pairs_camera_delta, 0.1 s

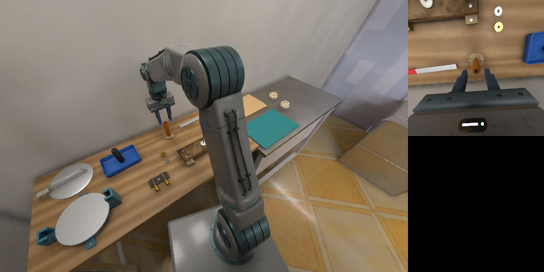R -186 -81 701, 0 68 73, -82 42 -39, 40. Camera 580, 0 -67 -74

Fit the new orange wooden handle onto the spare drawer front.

position x=+0 y=+19 z=+21
